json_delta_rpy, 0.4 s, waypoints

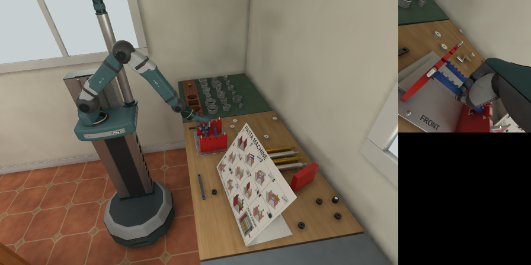R 125 582 91, 7 9 -99, 5 99 10, 0, tips 15 38 124, 16 55 125, 7 45 63. Base. Camera 1100 440 865, -78 8 -62, 17 98 -8

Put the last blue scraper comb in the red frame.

{"arm": {"position": {"x": 0.7, "y": 0.4, "z": -5.3}, "rotation": {"roll": -1.2, "pitch": 0.8, "yaw": -0.6}, "thumb": {"thumb_x": 2.4, "thumb_y": 20.4, "thumb_z": -8.2}, "index": {"index_x": 4.4, "index_y": -22.2, "index_z": -10.6}, "middle": {"middle_x": 0.0, "middle_y": 0.1, "middle_z": 0.0}}, "base": {"forward": -0.2, "left": 0.0, "turn_left": 0.0}}
